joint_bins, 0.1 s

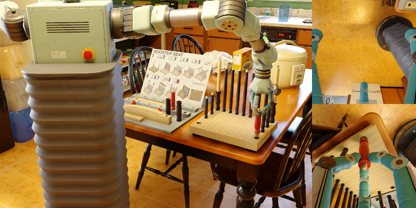R joints 69 119 -113 87 -89 58 38, 40 -716 172, 0 0 -100, 9 100 0, 15, tips 0 -15 146, 14 9 145, -13 8 145. L joints 114 42 -97 91 -114 122 -84, 511 253 464, 0 0 -100, 0 -100 0, 142, tips 0 82 147, 71 -41 147, -71 -41 147. Torso joints 470. Base. Camera -1241 -329 712, 93 2 -36, 2 -100 -2

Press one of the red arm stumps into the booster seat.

132 128 126 127 125 130 128 23 128 128 128 128 128 128 128 128 128 128 128 128 128 128 128 128 255 128 128 128 128 128 128 128 128 128 128 128 128 128
